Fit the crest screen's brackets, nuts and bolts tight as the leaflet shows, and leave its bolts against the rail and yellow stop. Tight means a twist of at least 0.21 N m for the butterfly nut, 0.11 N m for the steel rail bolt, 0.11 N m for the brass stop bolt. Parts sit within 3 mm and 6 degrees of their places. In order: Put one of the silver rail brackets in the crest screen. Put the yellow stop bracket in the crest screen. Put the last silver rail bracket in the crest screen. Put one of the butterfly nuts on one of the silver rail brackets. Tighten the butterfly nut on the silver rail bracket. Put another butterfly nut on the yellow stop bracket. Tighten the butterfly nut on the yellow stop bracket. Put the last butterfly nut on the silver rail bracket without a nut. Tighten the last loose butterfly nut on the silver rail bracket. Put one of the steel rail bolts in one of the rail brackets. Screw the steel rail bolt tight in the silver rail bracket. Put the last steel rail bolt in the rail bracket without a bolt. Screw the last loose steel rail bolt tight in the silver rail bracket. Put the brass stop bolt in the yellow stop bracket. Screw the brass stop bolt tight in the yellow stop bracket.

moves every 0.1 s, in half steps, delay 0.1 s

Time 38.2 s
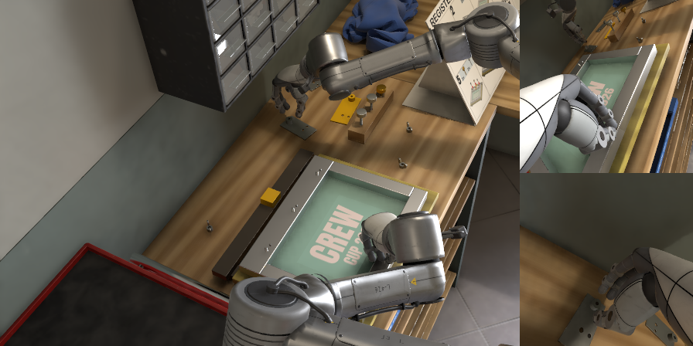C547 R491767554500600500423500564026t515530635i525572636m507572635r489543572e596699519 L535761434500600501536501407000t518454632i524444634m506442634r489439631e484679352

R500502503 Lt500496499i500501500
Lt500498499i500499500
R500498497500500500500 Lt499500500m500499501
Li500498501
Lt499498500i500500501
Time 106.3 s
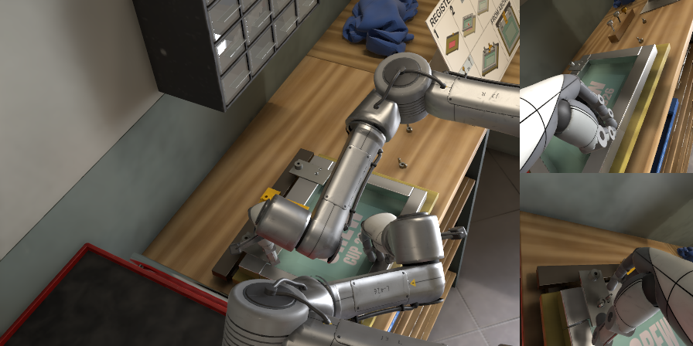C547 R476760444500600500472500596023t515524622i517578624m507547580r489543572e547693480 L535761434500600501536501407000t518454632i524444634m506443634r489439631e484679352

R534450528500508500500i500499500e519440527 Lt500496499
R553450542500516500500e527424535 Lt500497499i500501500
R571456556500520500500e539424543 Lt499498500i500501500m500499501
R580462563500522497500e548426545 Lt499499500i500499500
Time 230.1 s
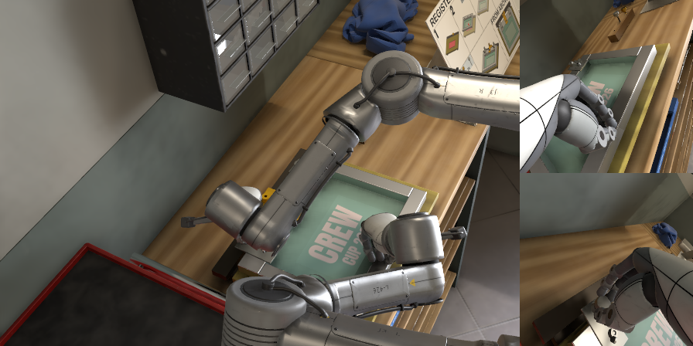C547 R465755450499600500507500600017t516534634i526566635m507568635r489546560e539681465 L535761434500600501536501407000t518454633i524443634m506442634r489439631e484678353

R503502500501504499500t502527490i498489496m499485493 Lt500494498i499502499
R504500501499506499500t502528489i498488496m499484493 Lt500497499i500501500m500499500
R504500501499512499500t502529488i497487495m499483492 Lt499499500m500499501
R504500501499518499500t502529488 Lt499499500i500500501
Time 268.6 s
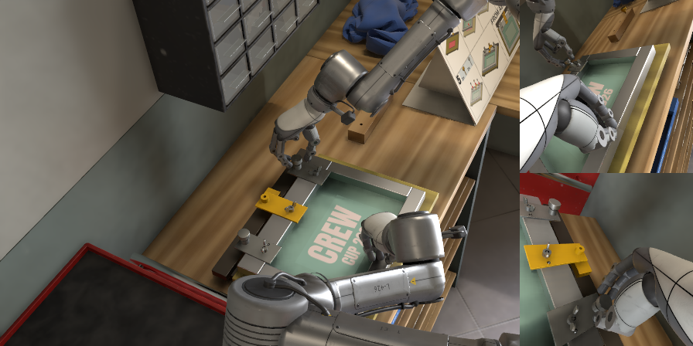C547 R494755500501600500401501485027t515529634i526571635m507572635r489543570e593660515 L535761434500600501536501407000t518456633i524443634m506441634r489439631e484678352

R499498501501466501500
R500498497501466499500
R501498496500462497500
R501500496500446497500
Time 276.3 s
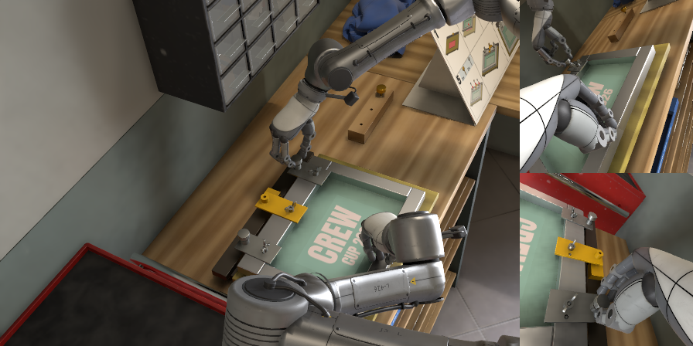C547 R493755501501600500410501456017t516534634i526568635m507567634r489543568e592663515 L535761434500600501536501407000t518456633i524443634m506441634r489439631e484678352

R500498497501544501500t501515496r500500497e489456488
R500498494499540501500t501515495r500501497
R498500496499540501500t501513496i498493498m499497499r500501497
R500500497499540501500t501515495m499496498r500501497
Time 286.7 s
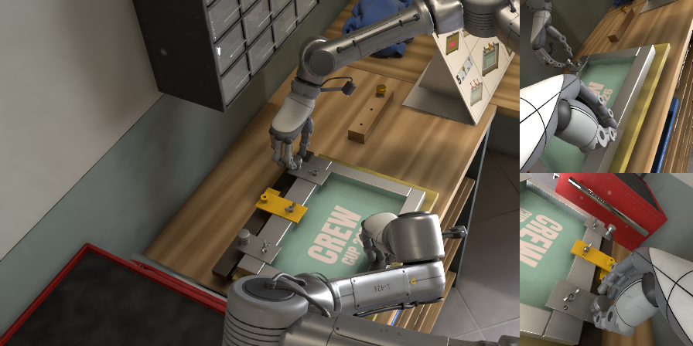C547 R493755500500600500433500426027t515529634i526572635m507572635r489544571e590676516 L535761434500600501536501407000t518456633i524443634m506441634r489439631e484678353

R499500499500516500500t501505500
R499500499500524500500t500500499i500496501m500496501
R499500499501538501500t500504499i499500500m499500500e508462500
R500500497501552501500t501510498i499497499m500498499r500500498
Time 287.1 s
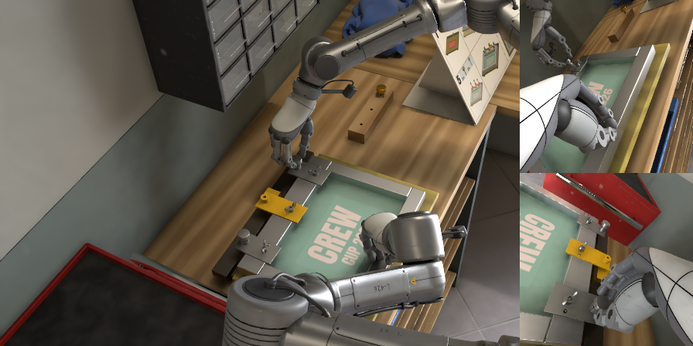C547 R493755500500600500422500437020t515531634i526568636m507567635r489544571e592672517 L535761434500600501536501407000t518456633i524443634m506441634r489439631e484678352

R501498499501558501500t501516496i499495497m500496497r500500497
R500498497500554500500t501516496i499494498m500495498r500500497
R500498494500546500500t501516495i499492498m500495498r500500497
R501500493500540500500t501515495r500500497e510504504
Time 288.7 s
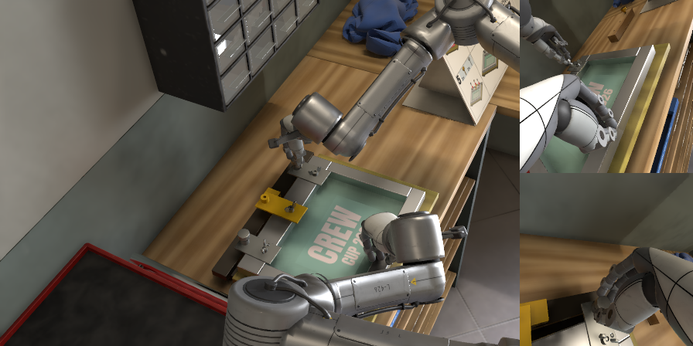C547 R493755500499600499488501599017t516534634i526565635m506567635r489547560e574676507 L535761434500600501536501407000t518456633i524443634m506441634r489439631e484678353

Rt501516495m500493497
Rt500515495
Rt500515495
R501500501500502500500t501524491i498493497m500488494r500500501
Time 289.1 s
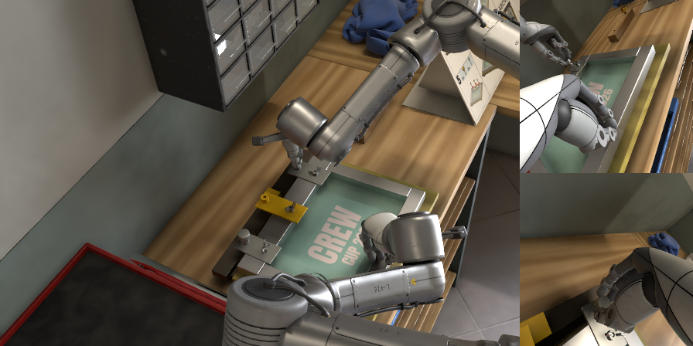C547 R493755500500600500496500600016t516534634i526566634m507568635r489547560e572677506 L535761434500600501536501407000t518456633i524443634m506441634r489439631e484678353

R501500501500504500500t502529488i498490497m499485493
R501500501500510500500t502530488
R501500501501516499500t502530488i498490497m499485493
R501500501501526499500t502530488r500500499
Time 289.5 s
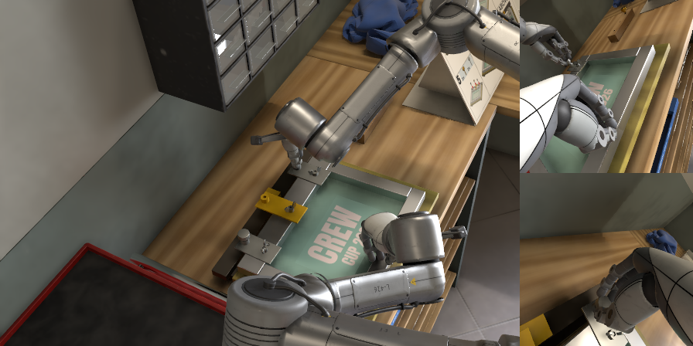C547 R492755500500600500503500600015t516535634i526565634m506567634r489547561e571677505 L535761434500600501536501407000t518456633i524443634m506441634r489439631e484678353

R501500501500536500500t502530488
R501500501500544500500t502530488
R501500501501546499500t502530488
R501500501501546499500t502530488
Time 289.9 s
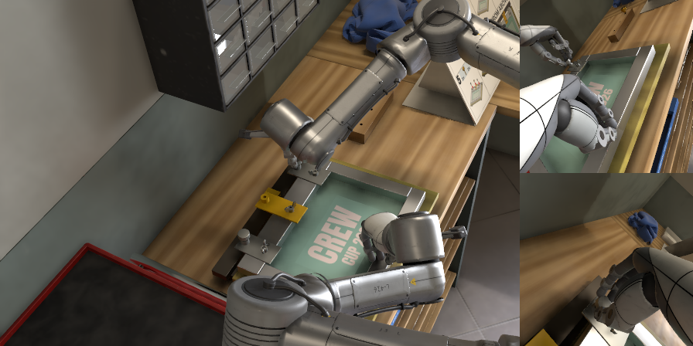C547 R492755500499600500528500596015t516535634i526564634m506567634r489547560e567679503 L535761434500600501536501407000t518456633i524443634m506441634r489439631e484678353

R503500500500546500500t502530488
R503500500500536500500t502530488m500485493
Rt501530488m500484493
Rt501530488i498492497e491496489
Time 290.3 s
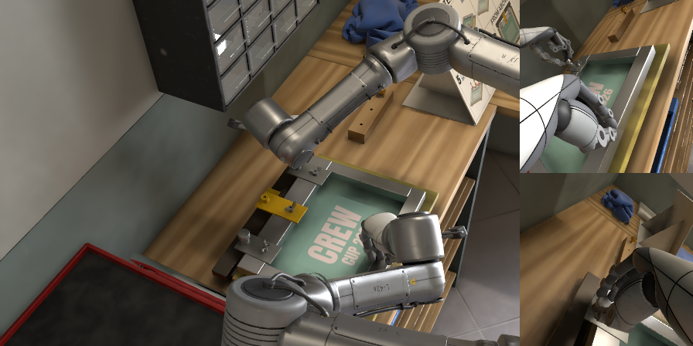C547 R492755500499600500554500584015t516535634i526564634m507568634r489547560e562682498 L535761434500600501536501407000t518456633i524443634m506441634r489439631e484678353

Rt501530487
Rt501529488
Rt501528489i498493498m499484493
Rt500514496i499497499m499492497
R503500500500496500500t500499500i499500500m500499500
R503500500500488500500i500501500m500501500
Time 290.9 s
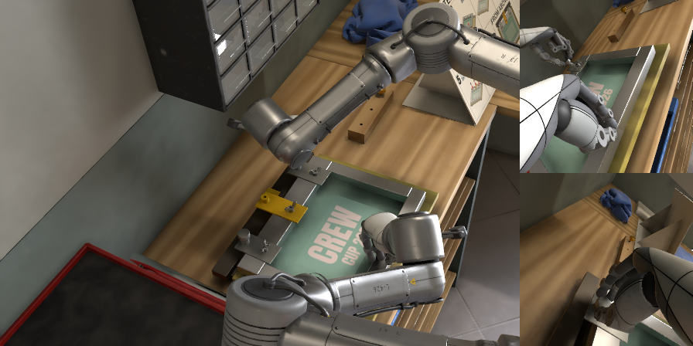C547 R492755500500600500553500585016t516534634i526564635m507568635r489547560e562681498 L535761434500600501536501407000t518456633i524443634m506441634r489439631e484678353

R501500499500480500500
R501500499499464499500t500501500i500501500m500501500
R501500499500444500500t500500499i500501500m500502500
R501500499500450500500t499496500i500505500m500506500r500499501
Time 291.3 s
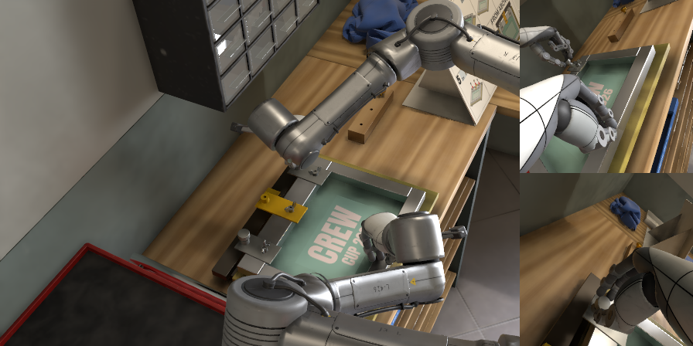C547 R493755500500600500535500594020t515532634i526566635m507569635r489547560e567680502 L535761434500600501536501407000t518456633i524443634m506441634r489439631e484678353

Rt499491499i500510500m500509500r500498505
Rt498488499i499512500m500510500r500499506
Rt499493500m500506501r500499506
Rt500501501i499501501m499500501r500499507e496492496
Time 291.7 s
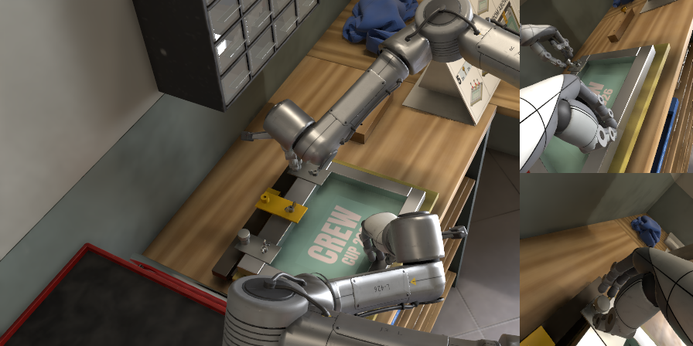C547 R493755500500600500519500598036t514524634i526575635m507578635r489545564e568680503 L535761434500600501536501407000t518456633i524443634m506441634r489439631e484678353

Rt501507501i500495501m499495500
Rt502510500i500491500m500491499
R501500501t502511500i500489500m500490500
Rt501505500i500494500m500489500
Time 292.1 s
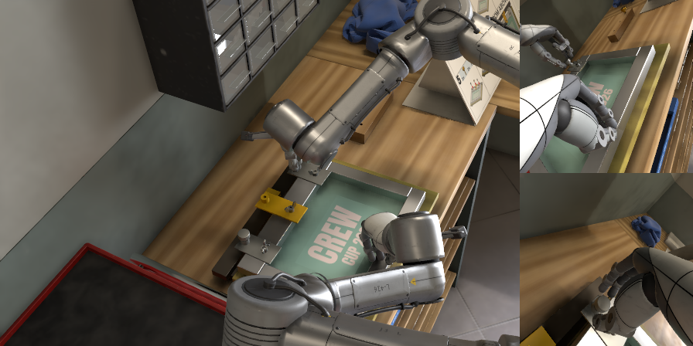C547 R493755500500600500519500598028t515529634i526572635m507574635r489544571e568678503 L535761434500600501536501407000t518456633i524443634m506441634r489439631e484678353

Rt501503500i500495500m500495500
Rt500501500i500499500m500499500
Rt501515496i499492498m500495497r500500499
Rt503528489i498487495m499488494r500500497
Rt503528489
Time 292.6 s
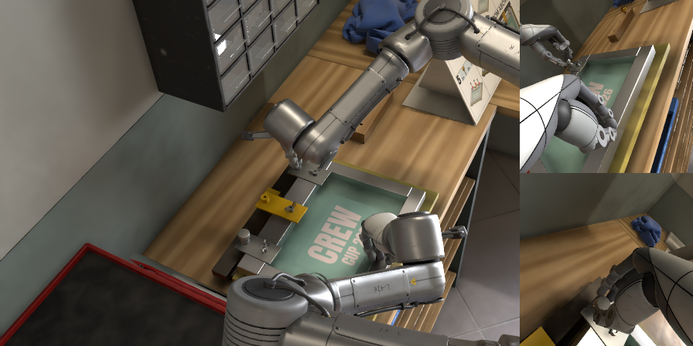C547 R493755500500600500519500598018t516533634i526566636m507567635r489544571e568678503 L535761434500600501536501407000t518456633i524443634m506441634r489439631e484678353

Rt503526491i498487496r500500497
Rt503528489i497486495m500487494r500500497
Rt503532487i497484494m500485494r500500497
R500500500500502500500t504534485i497483493m500484493r500500497
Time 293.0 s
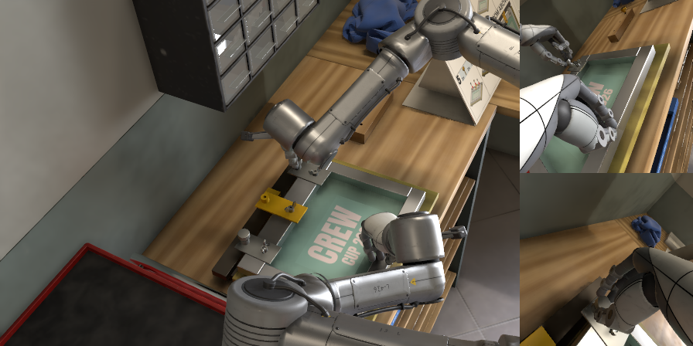C547 R493755500500600500519500598016t516534634i525565635m506566634r489544566e568678503 L535761434500600501536501407000t518456633i524443634m506441634r489439631e484678353

R500500500500504500500t502527490i498487495m499488495r500501497
R500500500500508500500t502522492i498490496m499491496r500501497
R500500500500516500500t501520493i498491497r500501497
R501500499500524500500t501519494m500492497
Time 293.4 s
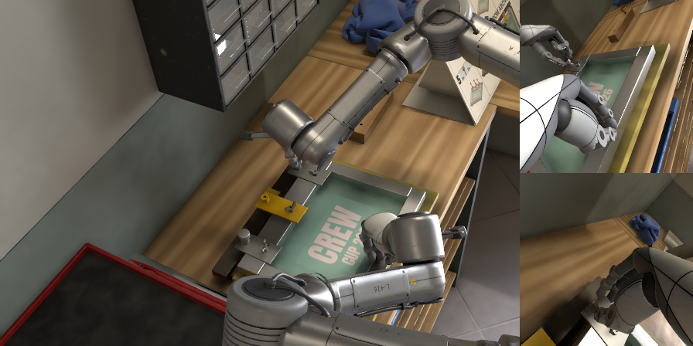C547 R493755500500600500522500598016t516534634i526565635m506566635r489545563e568679503 L535761434500600501536501407000t518456633i524443634m506441634r489439631e484678353

R501500499500532500500t502522493m500491497r500501498
R500500500500536500500t502524492i498489496m500490496
R500500500500538500500t502526491i497488496m500489495r500501499
R501500499500528500500t502525491
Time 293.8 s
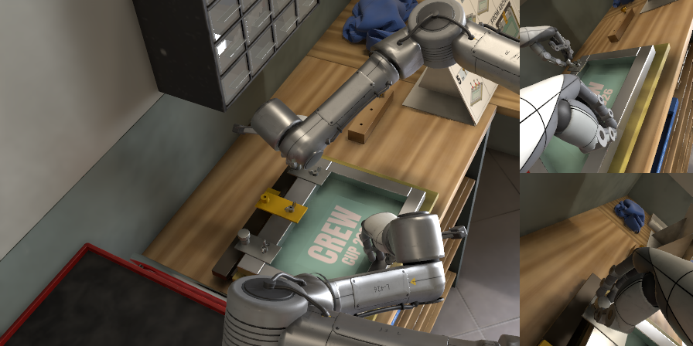C547 R493755500500600500546500589016t516534634i526564635m507567635r489546560e563681499 L535761434500600501536501407000t518456633i524443634m506441634r489439631e484678353

R501500499501514499500t502524491i497490496
Rt502523492
R503500497500500500500t501522492i498491497
Rt501522492
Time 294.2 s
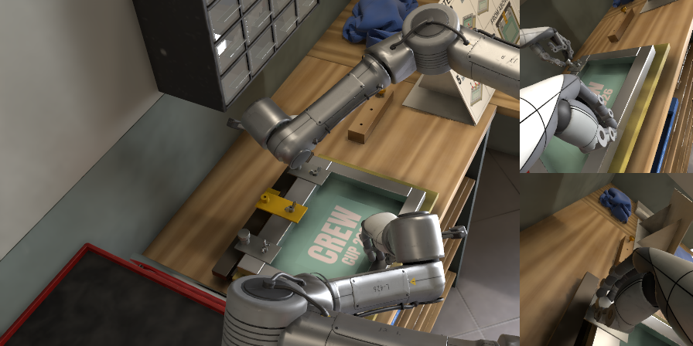C547 R493755500500600500554500584015t516534634i526564635m507567635r489546560e562682498 L535761434500600501536501407000t518456633i524443634m506441634r489439631e484678353

Rt501522492
R503500500500498500500t501511497i499496498m499494498
R503500500500496500500t500499500i499500500m500499500
R501500499500488500500i500501500m500501500
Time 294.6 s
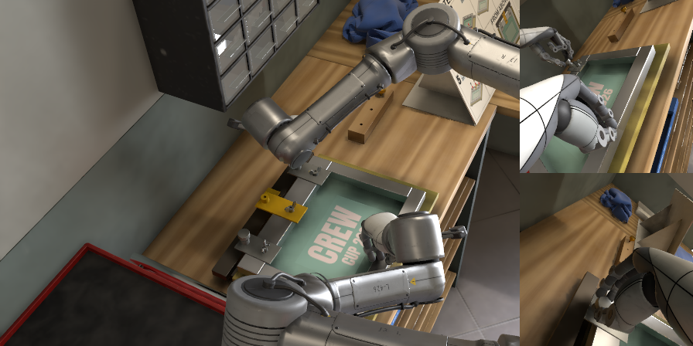C547 R493755500500600500553500585016t516534634i527564635m507567635r489546560e562682498 L535761434500600501536501407000t518456633i524443634m506441634r489439631e484678353

R501500499500480500500
R501500499500464500500t500500499i500501500m500501500
R501500499500446500500t500499500i500502500m500502500
R501500499500452500500t499496500i499506500m500506500r500500501
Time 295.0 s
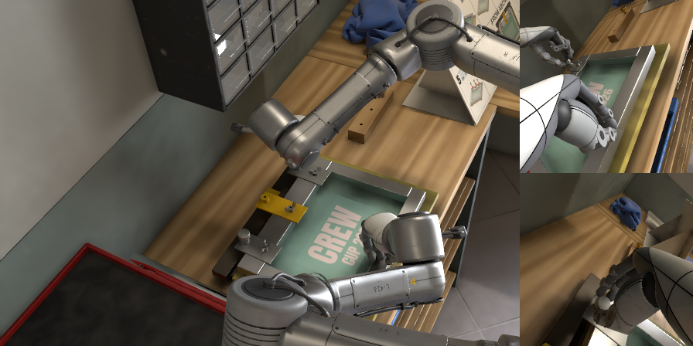C547 R493755500500600500539500592020t515532634i527566635m507569635r489546560e565681500 L535761434500600501536501407000t518456633i524443634m506441634r489439631e484678353

R501498499500476500500t499492500i500511500m500509500r500498505
Rt498489500i499512500m500510500r500497507
Rt499493500m500506500r500497507
R500500500t500497500r500499506
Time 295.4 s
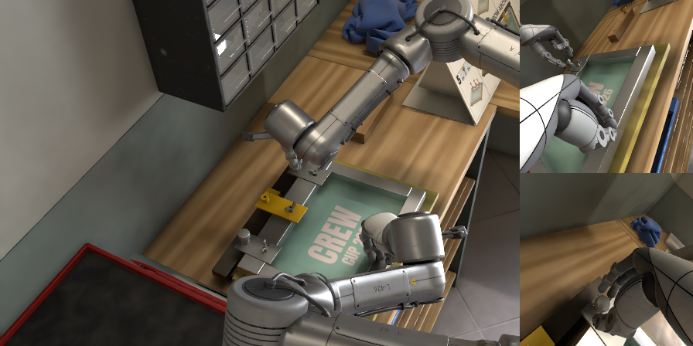C547 R493755500500600501518499598037t514524634i526576635m507577635r489544564e568680504 L535761434500600501536501407000t518456633i524443634m506441634r489439631e484678353

Rt500502500i500499500m500499500
R500494500t500499500i500502500m500501500r500501503
R503484500500498500500t500499500
R513474509500494500500i500502500r500500501
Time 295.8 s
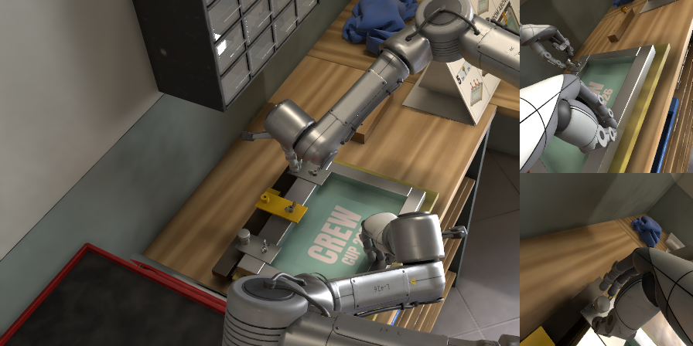C547 R493754500500600500518500598042t514521634i526580635m507580635r489543571e569679504 L535761434500600501536501407000t518456633i524443634m506441634r489439631e484678353

R527466521500490500500
R545466540500486500500e553460534
R559474560500482500500e575462543
R567482576499482499500e586476545
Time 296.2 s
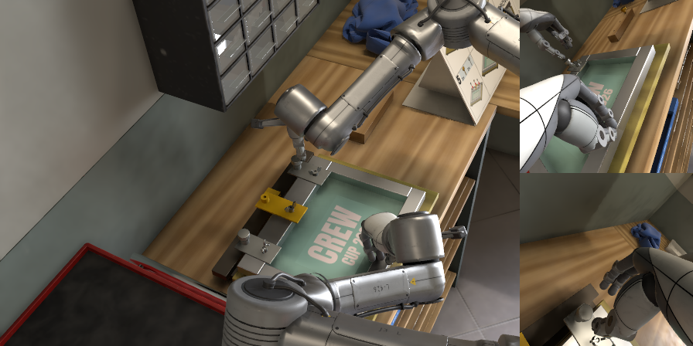C547 R500748507500600501510499600044t514520634i526581635m507581636r489543571e581672511 L535761434500600501536501407000t518456633i524443634m506441634r489439631e484678353

R566490583499484499500e589486542
R564494587500488500500e587488535
R563500586500488500500e585494528
R564504584500488500500e583496524
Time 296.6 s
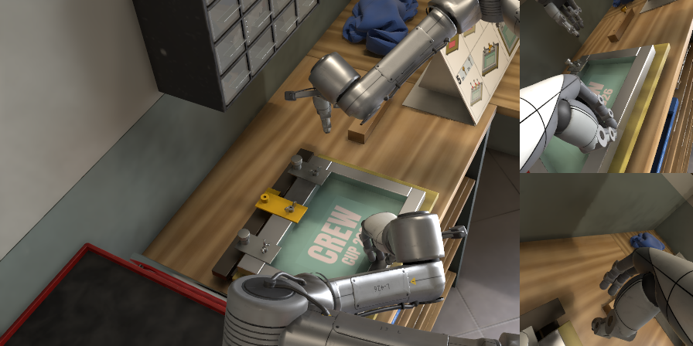C547 R514746525500600500498500600044t514520634i526581635m507581636r489543571e600669519 L535761434500600501536501407000t518456633i524443634m506441634r489439631e484678352

R563504586500488500500e579494520
R564506584500488500500
R566512583500488500500
R566516583501488501500
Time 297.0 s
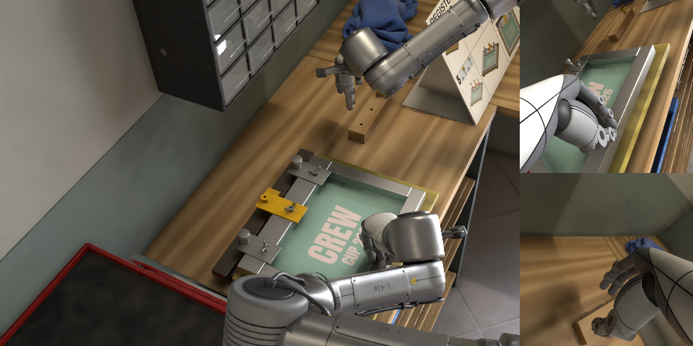C547 R526747541500600500490500599044t514520634i526581635m507581636r489543571e614668522 L535761434500600501536501407000t518456633i524443634m506441634r489439631e484678353

R565520580501488501500
R568526571500488500500
R566534561500486500500e554500500
R555532547501486501500
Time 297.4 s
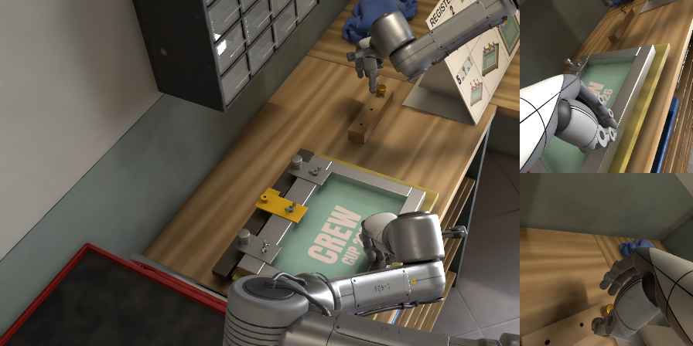C547 R542753560501600500479500598044t514520634i526581635m507581636r489543571e632669524 L535761434500600501536501407000t518456633i524443634m506441634r489439631e484678352

R540526528501490501500
R522516512
hold
R501500499500500500500
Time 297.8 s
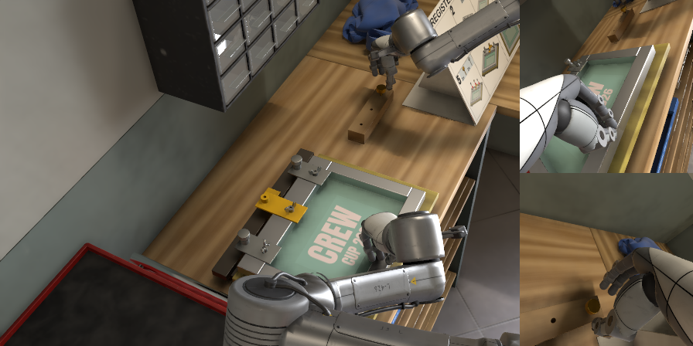C547 R549758566500600500473500596044t514520634i526581635m507581636r489543571e636669523 L535761434500600501536501407000t518456633i524443634m506441634r489439631e484678352

hold
hold
R497502497
R496506499
R493512499
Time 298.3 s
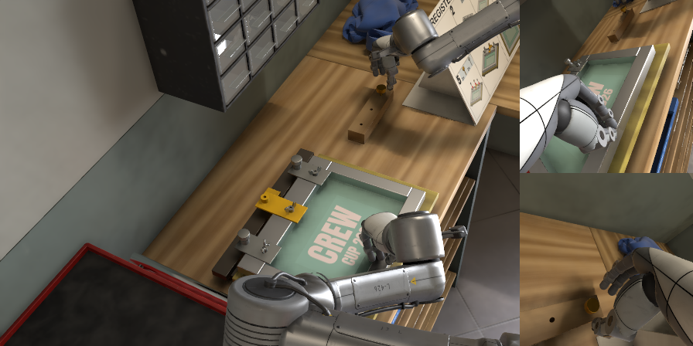C547 R550758566500600500473500596044t514520634i526581635m507581636r489543571e636669523 L535761434500600501536501407000t518456633i524443634m506441634r489439631e484678352

R492518500499498501500
R494520500
R497520500
R499518499
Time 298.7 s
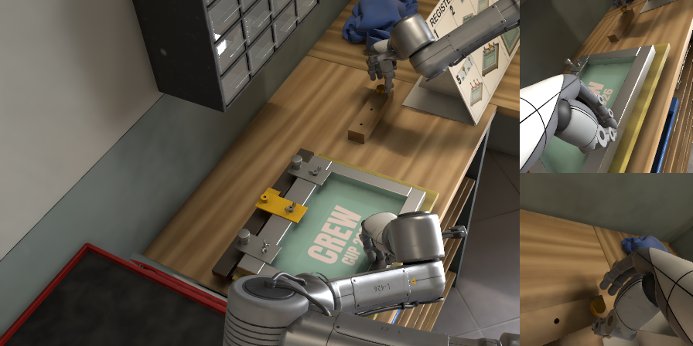C547 R548762566500600500472500596044t514520634i526581635m507581636r489543571e634671524 L535761434500600501536501407000t518456633i524443634m506441634r489439631e484678352

R499512499
hold
hold
Rt500501500m500499500
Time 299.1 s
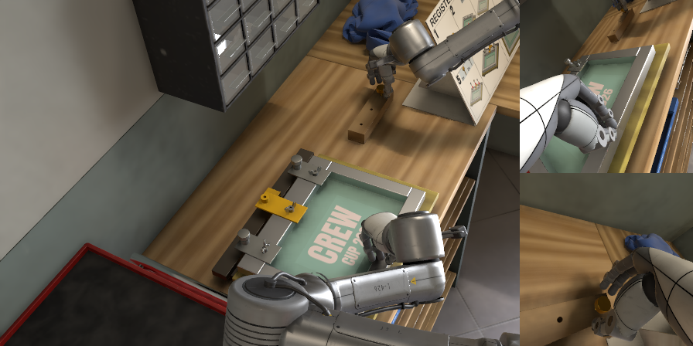C547 R548765566500600500472500596044t514521634i526581635m507581636r489543571e633673524 L535761434500600501536501407000t518456633i524443634m506441634r489439631e484678352

Rt501504500i500496500m500496500
Rt501507500i500493500m500492500
Rt502510500i500490500m500490500
Rt502511500i500489500m500489500
Ri500495500m500494500
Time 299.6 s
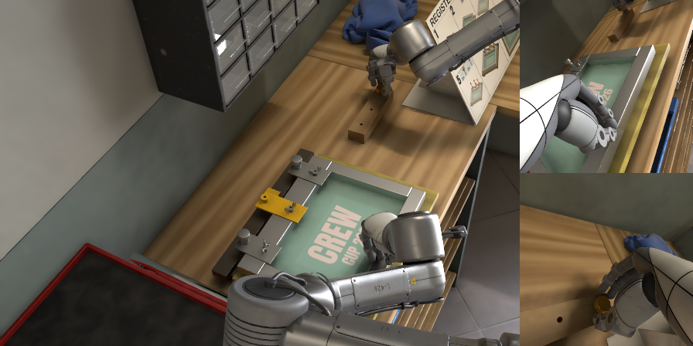C547 R548765566500600500472500596024t515530634i526571635m507570636r489543571e633673524 L535761434500600501536501407000t518456633i524443634m506441634r489439631e484678352

Rt500503500i500495500m500496500
Rt500500499i500499500m500498499
Rt500504498i499497499m500496498r500500498
Rt501509497i499496498m499494497r500500497
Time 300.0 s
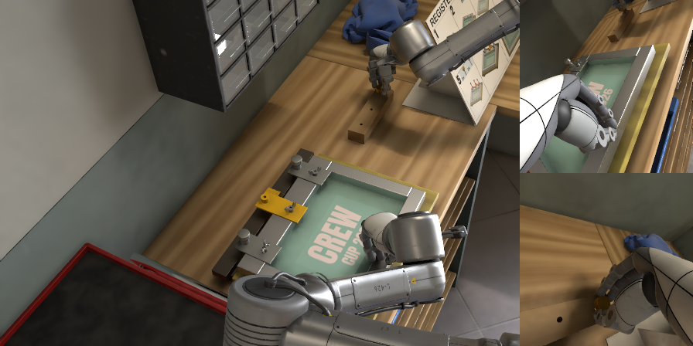C547 R548765566500600500472500596020t515532634i525567635m507568636r489543571e633673524 L535761434500600501536501407000t518456633i524443634m506441634r489439631e484678352

Rt501510498r500500497
R500492497t501510498i500496499r500500497
R500484497t500506499i500498500m500497499r500500497
R500472500t500506499r500500497
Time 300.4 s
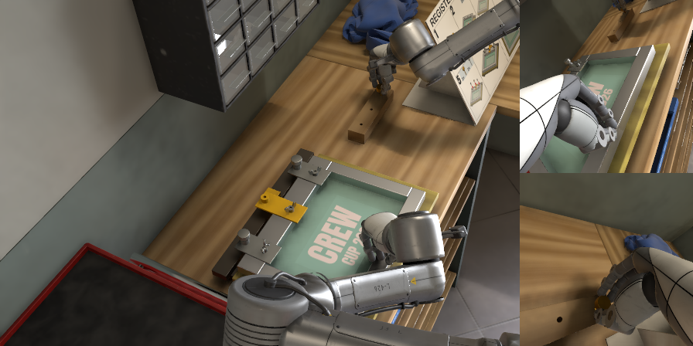C547 R548763566500600500472500596018t516533634i526567635m506567635r489543567e634672524 L535761434500600501536501407000t518456633i524443634m506441634r489439631e484678352

R499462499t500506499m500496499r500500497
R499456499t500506498r500501497
R500458497t500507498i499496499m500495498r500501497
R501466499t500507498
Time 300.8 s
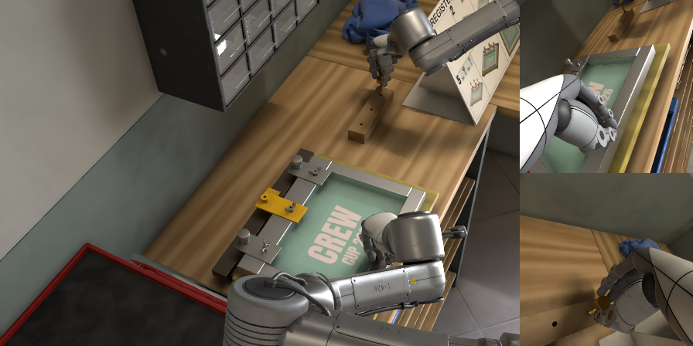C547 R548755566499600500472500596018t516533634i525567635m506567635r489544563e636669523 L535761434500600501536501407000t518456633i524443634m506441634r489439631e484678352

R499478499t500507498r500501498
R499490499t500507498i500497499
Rt500507498r500501499
Rt500507498m500495499r500501499
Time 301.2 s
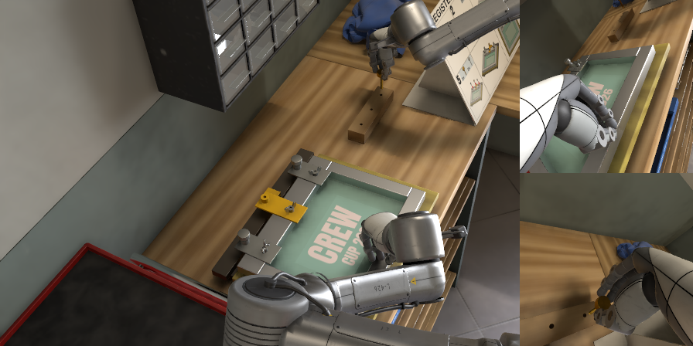C547 R548752566500600500472500596018t516533634i526566635m507567635r489545561e637668523 L535761434500600501536501407000t518456633i524443634m506441634r489439631e484678352

Rt500507499
R500496497t500508499
R494490492500492500500t500508498
R486482482500482500500t500508498
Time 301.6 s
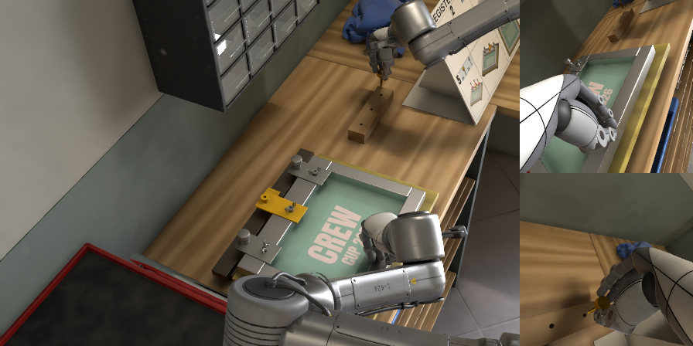C547 R547752566500600500470500595018t516533634i526566635m507567636r489546561e637667523 L535761434500600501536501407000t518456633i524443634m506441634r489439631e484678352

R474472466500466500500t500508498e504484496
R463462451500454500500t499508498e504480496
R451458438500446500500t499508498e501482496
R445458429500444500500t500509497i499496499m500494497
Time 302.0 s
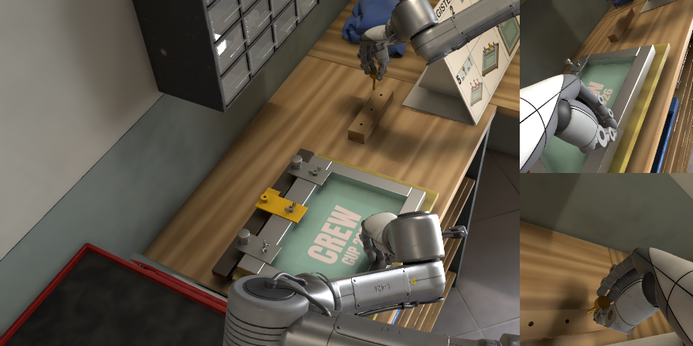C547 R540745556500600500442500581018t516533634i526566635m507567636r489546561e638663522 L535761434500600501536501407000t518456633i524443634m506441634r489439631e484678352

R439464421500446500500t500511497
R436468416497448500500t500511497
R434474414497450500500t500511497r500501500
R431478412500454500500t500511497
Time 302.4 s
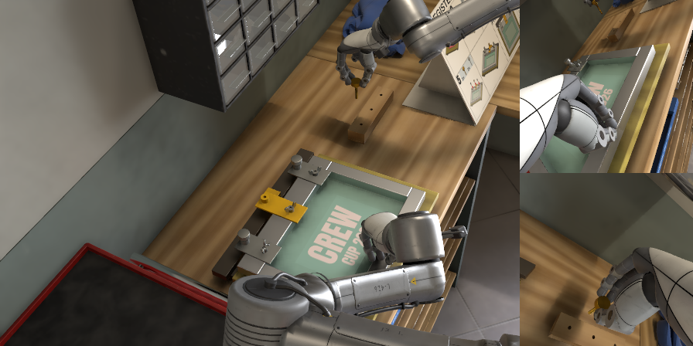C547 R527738539500600500415500553017t516533634i525566635m507567635r489546560e634662522 L535761434500600501536501407000t518456633i524443634m506441634r489439631e484678352

R431482412500458500500t500511497e446492500
R431486412499460501500t499509498e440490498
R431490412499460501500t499510497
R433496410499462499500t499511497
